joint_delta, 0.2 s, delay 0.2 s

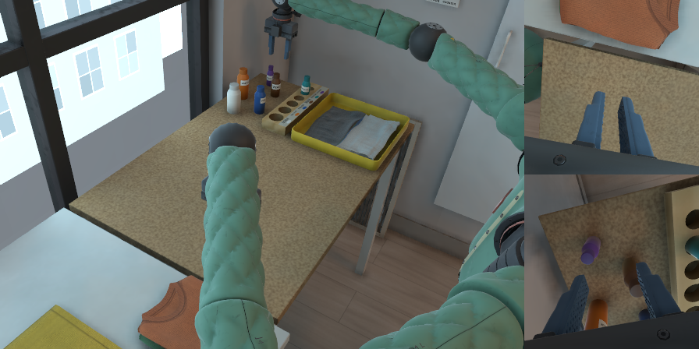R joints 95 42 -89 51 91 -95 -81, 1003 -531 922, 0 1 -100, -100 0 0, 52. L joints 105 68 -93 124 100 -95 -34, 617 344 952, 0 0 -100, 100 0 0, 16. Torso joints 501. Base. Camera 225 941 1661, 38 -69 -62, -85 -52 6

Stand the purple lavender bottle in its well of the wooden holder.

R482449507399486516449500 L500500500501500500500500 B500500500
